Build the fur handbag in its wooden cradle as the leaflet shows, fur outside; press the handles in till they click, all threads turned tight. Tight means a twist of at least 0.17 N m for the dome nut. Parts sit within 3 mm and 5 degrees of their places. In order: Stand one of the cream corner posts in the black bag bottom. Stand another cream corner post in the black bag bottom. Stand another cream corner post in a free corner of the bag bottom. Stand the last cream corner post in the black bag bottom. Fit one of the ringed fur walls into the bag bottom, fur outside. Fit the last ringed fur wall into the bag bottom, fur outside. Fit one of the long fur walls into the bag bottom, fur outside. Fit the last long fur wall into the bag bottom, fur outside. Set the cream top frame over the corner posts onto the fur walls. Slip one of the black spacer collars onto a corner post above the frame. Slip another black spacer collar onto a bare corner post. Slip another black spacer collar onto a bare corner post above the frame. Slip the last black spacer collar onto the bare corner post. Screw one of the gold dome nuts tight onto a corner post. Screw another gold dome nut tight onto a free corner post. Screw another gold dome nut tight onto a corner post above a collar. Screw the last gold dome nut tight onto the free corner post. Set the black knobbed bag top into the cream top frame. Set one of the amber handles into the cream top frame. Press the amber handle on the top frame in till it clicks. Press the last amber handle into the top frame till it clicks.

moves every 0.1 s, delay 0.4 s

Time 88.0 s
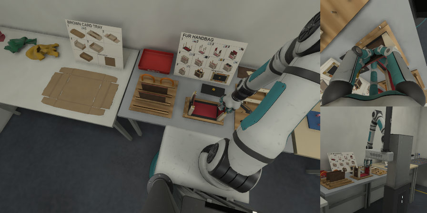C566 R598706337501600502403501525023t500484645i518493647m513517646r488518646l483493646e580548305

R502499499i497502501
hold
hold
Ri499500500
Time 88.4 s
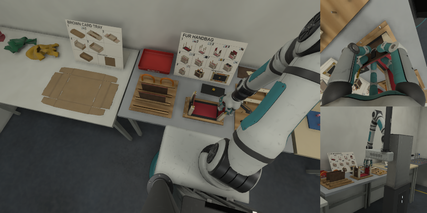C566 R598706337501600502403501525035t500477647i526491646m516522646r485521647l477493646e580548305

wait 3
R500493499
R500485499
R500475499
R500468498t500498500i501500500m501501500r500501500l499499500
